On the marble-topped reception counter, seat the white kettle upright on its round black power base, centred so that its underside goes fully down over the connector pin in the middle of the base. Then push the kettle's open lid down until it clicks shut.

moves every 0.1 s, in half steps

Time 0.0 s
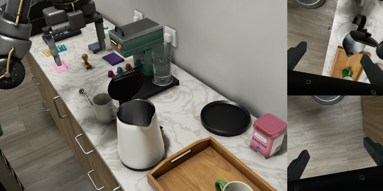C538 R376599329500600500584500554110e306519332 L453586407500600500584500554110e424525463

hold
L501506508498500499500
L505514523497502498493e491510533
L510528544492502497500e491524560
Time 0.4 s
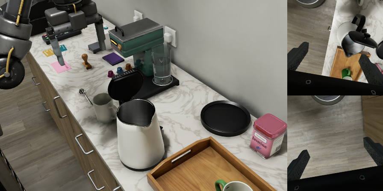C538 R376599329500600500584500554110e306519332 L454588409501600499584500554103e424526466

L515540565489502495494e482536583
L516550580486504492500e482554600
L519556590485504490494e485570607
L520560588485504490500e478574603
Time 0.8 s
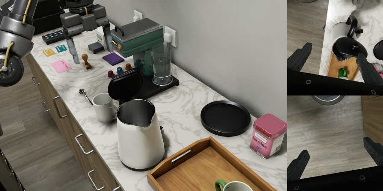C538 R376599329500600500584500554110e306519332 L457599425506599489586501552091e420536485

L521566584485504490494e470576597
L521574577484504491500e474588592
R498500499 L520580568484504491493e478596585
L520588558484504488500e477600577
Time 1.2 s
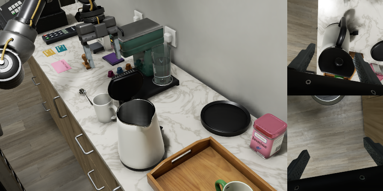C538 R376599329500600500584500554110e306519332 L461614440511597477587501549078e416554503

L518596547484504488494e478602568
L513596529485504490500
L511592513487504491500
L509576501490502493500
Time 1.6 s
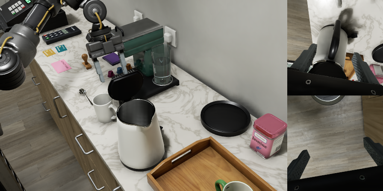C538 R376599330500600500584500554110e306519332 L464632445517593466589500546072e413574515

L505556496492500494500
L502532497
L500512500498500499497
L499502502500500500497
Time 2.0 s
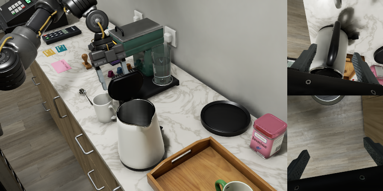C538 R376599329500600500584500554110e306519332 L465638444519591464589500546071e413581517

L499498502500500500497
hold
L500500500
hold
hold
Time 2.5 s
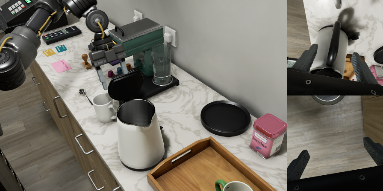C538 R376599329500600500584500554110e306519332 L465638444519591464589500546069e413581517

hold
L505512489500500500496
L512530477500500500486
L518550461
L524562453500500500479
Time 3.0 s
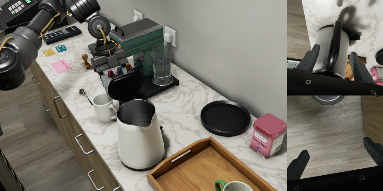C538 R376599329500600500584500554110e306519332 L467644440519591464589500546055e418583516

L526566450
L524564453500500500496
L518550461
L514538470501500498497
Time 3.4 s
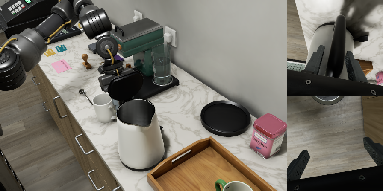C538 R376599329500600500584500554110e306519332 L472656431518591464589501546043e431588511

L511526478
L507522483
L504514491
Le504512501
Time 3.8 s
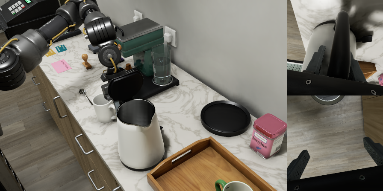C538 R376599329500600500584500554110e306519332 L473661428519591464589500546040e436590508

hold
L498498499500500500460
hold
hold
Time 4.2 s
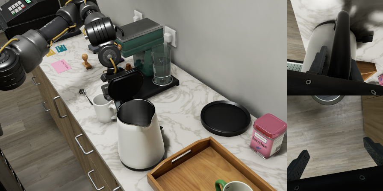C538 R376599329500600500584500554110e306519332 L473661428519591464589500546026e436591508

L500500500
hold
hold
L501488498498500499500
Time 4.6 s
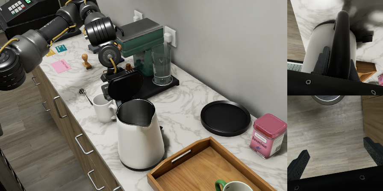C538 R376599329500600500584500554110e306519332 L473661428519591464589500546024e436591508

L501474498497500498500
L501458496494500498500
L500446493
L498436496
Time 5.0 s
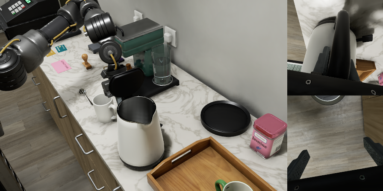C538 R377599329500600500584500554110e306519332 L474656427517592464589501546024e437590508

L497444498
L497464498
L500482497
hold
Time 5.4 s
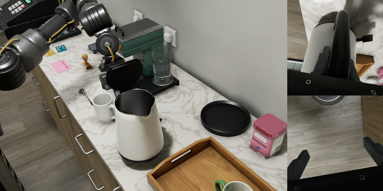C538 R376599329500600500584500554110e306519332 L474650427518591464589501546024e436587508

hold
L497488498
L503488502493498495500
L516488512492494494500
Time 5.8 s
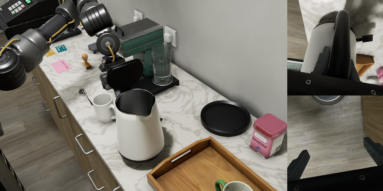C538 R376599329500600500584500554110e306519332 L474650428518591464589500546024e436587508

L534490524493490495500
L549490538493486495500
L563490545493482495500
L573490552493478495500e492510504
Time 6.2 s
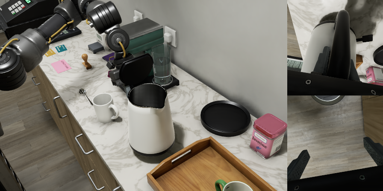C538 R376599329500600500584500554110e306519332 L484650434522591464584501554024e434587509

L576488555495478497500e500508500
L579490559495478497500
L580490557496476495500
L581488555496474495500
